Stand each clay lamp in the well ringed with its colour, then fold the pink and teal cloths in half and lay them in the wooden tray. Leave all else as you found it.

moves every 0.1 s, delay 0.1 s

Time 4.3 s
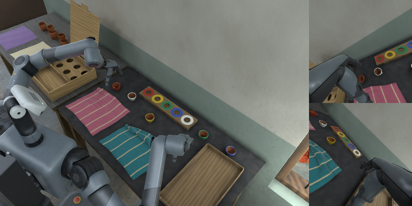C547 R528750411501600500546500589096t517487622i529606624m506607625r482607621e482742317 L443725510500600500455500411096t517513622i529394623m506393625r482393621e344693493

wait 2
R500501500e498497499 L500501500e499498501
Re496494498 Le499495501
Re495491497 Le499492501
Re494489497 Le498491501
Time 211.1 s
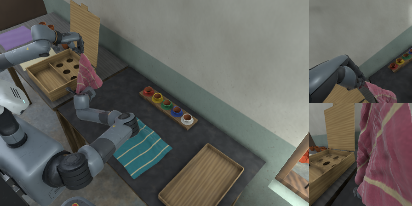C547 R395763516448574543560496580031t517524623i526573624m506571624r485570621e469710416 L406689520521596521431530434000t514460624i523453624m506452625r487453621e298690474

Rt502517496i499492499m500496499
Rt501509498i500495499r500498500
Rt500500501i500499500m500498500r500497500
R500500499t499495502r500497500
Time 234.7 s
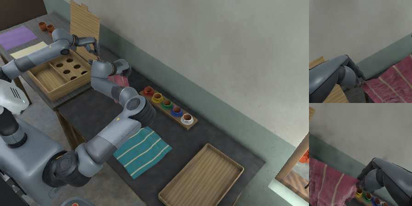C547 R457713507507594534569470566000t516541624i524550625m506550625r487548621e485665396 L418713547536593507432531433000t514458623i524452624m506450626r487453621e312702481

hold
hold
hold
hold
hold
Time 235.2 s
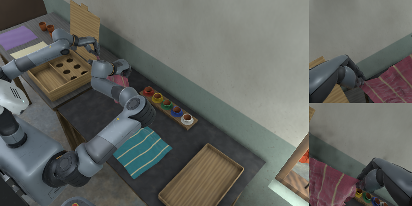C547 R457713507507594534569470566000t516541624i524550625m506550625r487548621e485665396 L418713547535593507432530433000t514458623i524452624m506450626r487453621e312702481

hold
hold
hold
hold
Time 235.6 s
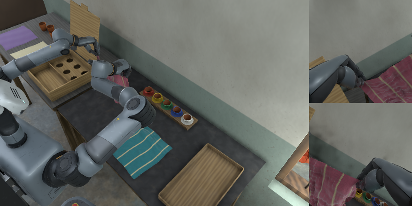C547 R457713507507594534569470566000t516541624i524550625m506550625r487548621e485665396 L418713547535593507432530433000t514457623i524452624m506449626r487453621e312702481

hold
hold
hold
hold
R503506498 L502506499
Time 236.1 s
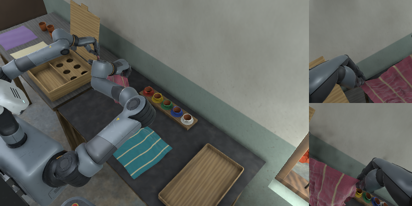C547 R457713507507594534569470566000t516541624i524550625m506550625r487548621e485665396 L418713547535593507432530433000t514457623i524452624m506449626r487453621e312702481

R506513497 L505512498
R509519495 L509519496500501501500
R511523494500499501500 L510523496
R509525494e507508495 L508525495
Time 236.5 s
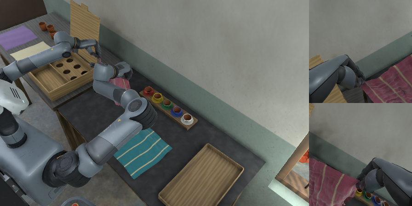C547 R459718506508594534569470566000t516541624i524550625m506550625r487548621e487668395 L420718546535593507432530433000t514457623i524452624m506449626r487453621e312705481

R504524493500500500500 L503523494
R495522491 L495522492
R488520490501500499500 L487521491
R482519490 L482520490500500499500
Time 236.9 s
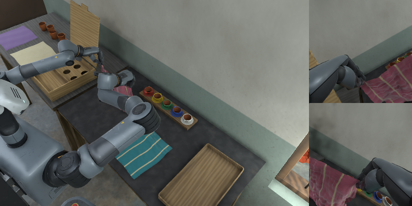C547 R461729503507594535568470567000t516541624i524550625m506550625r487548621e490672394 L422728543535594506431530434000t514457623i524452624m506449626r487453621e311709480

R481519489500500499500 L481519490
R480519489500500499500e495505509 L480518490501500499500
R480519490501500499500 L480519489501500499500
R479519489501500499500 L480519489501500499500
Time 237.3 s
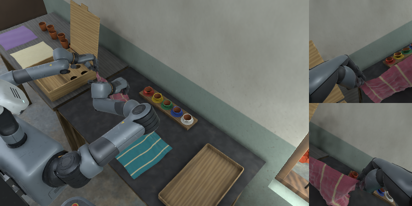C547 R453737498508593536568469566000t516541624i524550625m506550625r487548621e489675397 L413737539536593507432531434000t514457623i524452624m506449626r487453621e301710475

R480519489501500499500 L480519490e478495485
R481519489501500499500 L480519489501500499500
R481519488501500499500 L481519488
R481519487501500499500e494509510 L482519487501500499500
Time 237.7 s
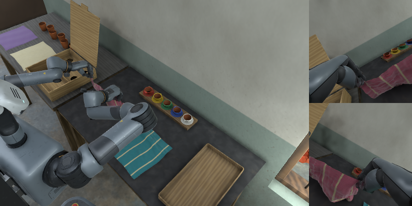C547 R444746494510592537567466566000t516541624i524550625m506550625r487548621e487680402 L404745535537592509433534434000t514457623i524452624m506449626r487453621e292709469

R482518486501500499500e493508510 L482519487501500499500
R483519485501500499500e494511509 L482519486501500499500
R483519484501500498500e493513510 L483519485501500498500
R483518485501500498500e493513510 L484519485
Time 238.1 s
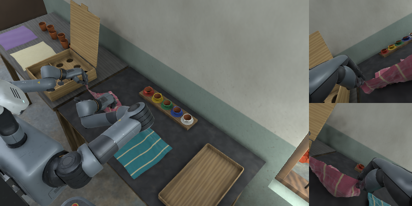C547 R436754488511591539567464565000t516541624i524550625m506550625r487548621e484684406 L396754529539592511433536435000t514457623i524452624m506449626r487453621e285709462

R483519485501500499500e492512510 L483519485501500499500
R483519485501500499500e491514510 L483519485501500499500
R483518485501500498500e489514511 L483519485501500498500
R484518485501500498500 L484517485501500498500
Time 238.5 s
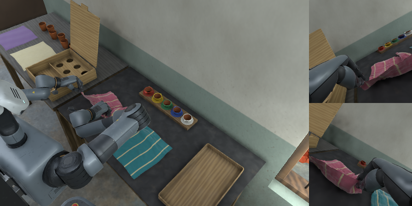C547 R429762481513590541566462565000t516541624i524550625m506550625r487548621e480690411 L389762522540591512434538435000t514457623i524452624m506449626r487453621e279713453

R485517485501500499500 L484517485502500499500
R486515486501500499500 L485515486
R486514486501500499500 L487514487501500499500
R487513487501500499500e489511507 L488513487
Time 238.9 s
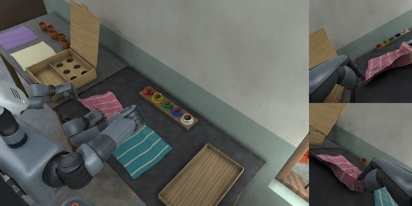C547 R422770475515589542565459564000t516540624i524550625m506550625r487548621e475697415 L382769516542590514435541436000t514457623i524452624m506449626r487453621e274718444

R488512488501500499500e488510507 L488513488501500499500
R490510490 L489510490
R492508492 L492508492
R496504496 L497504496
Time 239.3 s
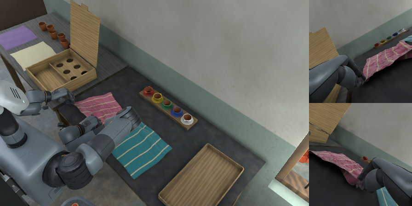C547 R417775470516589543565457563000t515540624i524550625m506550625r487548621e471702417 L376775511544589515435543437000t514457623i524452624m506449626r487453621e271722436

L499501499
R500500500
L500500500
hold
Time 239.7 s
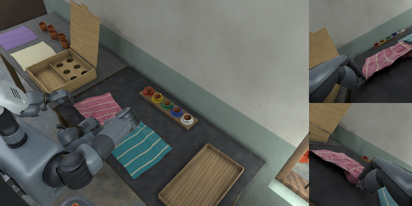C547 R416776469516589543565457563000t515540624i524550625m506550625r487548621e470704418 L375776510544589515435543437000t514457623i524452624m506449626r487453621e271722434

hold
R500500500501500500500t505527488i499484493m500492496 Lt506475489i499514493m500511494
Rt506533484i498480491m500490495 L500500500500500499500t507470485i499518491m500513493
Rt504524489i499487494m500495497r500502500 Lt506478490i499511495m500508495r500497500
R499499499500500499500t502512496i500496498m500499499r500503500 L500501499t504491497i500503498m500503497r500496500
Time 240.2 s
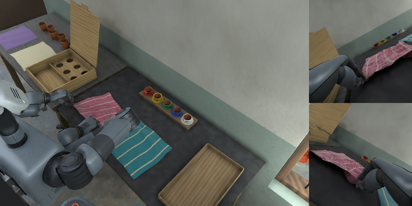C547 R416776469516588544565457563000t515540624i524549624m506549625r487548621e470704418 L375776510544588515435543437000t514457623i524452624m506449626r487453621e271722434

Rt501497499i501508500m500508500r499511501 L500500498t503506500i501490501m500494498r499492500
R499499498t502501500i500504500m500503500r500504500 L498500498t503503500i500496500m500499498r500496500
R496499495t502495500i501508499m500507500r499507499 L495499496t503509501i501490500m500494499r499493500
R493499491500499501500t501496500i500505500m500503500r500502499 L492499494500500501500t502506501i500495500m500497500r500496500
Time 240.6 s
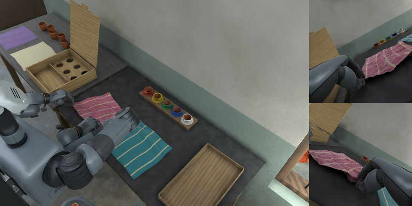C547 R415776468517588544564456563000t516539624i524554625m506554624r487555622e469704418 L375776509544588515436543437000t516460623i524445625m506445624r487446621e271722433

R492498488499500502500t500491500i501509500m500508500r499507500 L489499491499500501500t500508500i501492500m500492500r499492500
R491498487498500502500t500497500i500502500m500502500r500502500e498501501 L488497490498500501500t500502500i500498500m500498500r500497500
R490496488497500502500t500494500i500505500m500506500r499506500 L488496490498500503500t499506500i501494500m500493500r499493500
R492493490496501501500t500498500i500501500m500503500r500503500 L490494492498499505500t500503500i500498500m500497500r500497500
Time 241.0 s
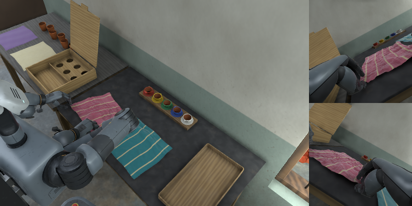C547 R411775463514589542565459564012t517533624i525561624m506560624r486560621e469705418 L370775505543589514435541436012t517467624i525439624m506439624r486439621e268718430

R495487495492502502500t500492500i501507500m500508500r499508500 L495487495498498509500t500508500i501493500m500492500r499492500
R498480501487503502500t500498500i500502500m500502500r500502500 L501479498498498513500t500502500i500498500m500498500r500498500
R501476505485503502500t500493500i501506500m500506500r499506500e508487497 L505475500498497515500t500506500i501494500m500494500r499494500
R501474507484502502500t500498500i500502500m500502500r500502500e506485498 L507475501498497516500t500502500i500498500m500498500r500498500
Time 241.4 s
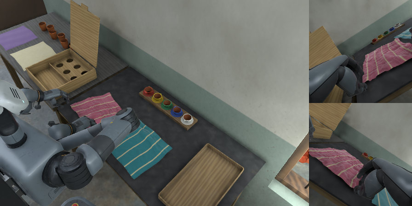C547 R409768461513595528568471567022t517527624i525566624m506566624r486566621e470704417 L368768503528595512431529433024t517473624i525433624m506433624r486433621e267706432

R501479506487502502500t500493500i501507500m500507500r499507500e504485499 L507480501498498513500t500507500i501493500m500493500r499493500
R501486504491501501500t500490500i501510500m500510500r499510500e501485500 L505486500499499509500t500510500i501491500m500491500r499491500e510474516
R500493502e499492501 L502493500
Re499497501 Lt500505500
